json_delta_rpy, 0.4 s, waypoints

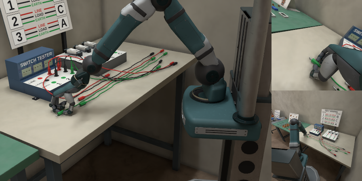R 627 108 -5, 5 29 -96, 97 -24 -2, 6, tips 18 31 106, 18 60 107, 6 43 74. Base. Camera 203 1272 667, 10 -90 -43, -99 -11 -1

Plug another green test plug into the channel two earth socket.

{"arm": {"position": {"x": -1.4, "y": 0.5, "z": -3.7}, "rotation": {"roll": -0.1, "pitch": 0.3, "yaw": -0.1}, "grip": 0.00, "thumb": {"thumb_x": 0.5, "thumb_y": 6.7, "thumb_z": -2.8}, "index": {"index_x": 1.1, "index_y": -6.2, "index_z": -2.6}, "middle": {"middle_x": 0.0, "middle_y": 0.0, "middle_z": -2.0}}}
